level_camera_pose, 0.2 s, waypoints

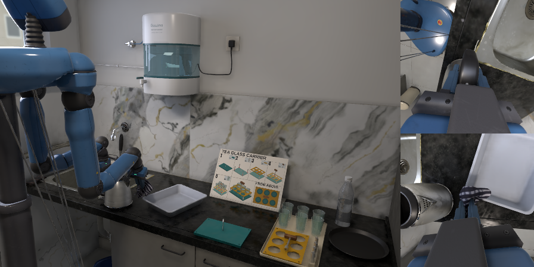R -305 665 1556, 7 90 43, 97 5 -26, 10. L -534 683 1645, -1 100 0, 28 0 96, 39. Base. Camera 810, 0 23 97, 100 -2 0
R424666639507590543597505474010 L366671661499600500528500596039 B500500500

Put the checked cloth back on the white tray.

R433669642507595530593504464006 L368671665500600500544500590029
